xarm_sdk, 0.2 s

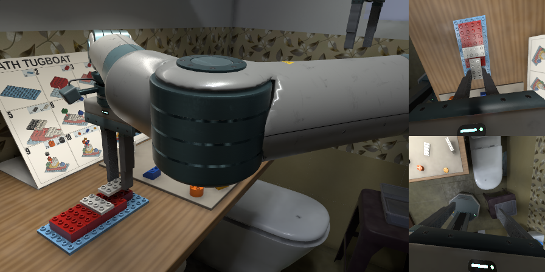R 406 -167 322, 0 0 -100, 0 -100 0, 128. L 541 569 56, -1 0 -100, 97 24 -1, 31. Camera 32 829 385, 66 -65 -38, -68 -73 5
right.set_servo_cartesian([406.5, -167.0, 322.3, 179.9, 0.1, 0.0])
right.set_gripper_position(850)
left.set_servo_cartesian([541.1, 569.0, 55.8, -179.6, -0.1, 103.8])
left.set_gripper_position(204)

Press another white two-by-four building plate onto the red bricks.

right.set_servo_cartesian([406.5, -167.1, 322.3, 180.0, 0.1, 0.0])
left.set_servo_cartesian([540.0, 569.8, 45.3, -179.1, -0.4, 103.8])
left.set_gripper_position(0)
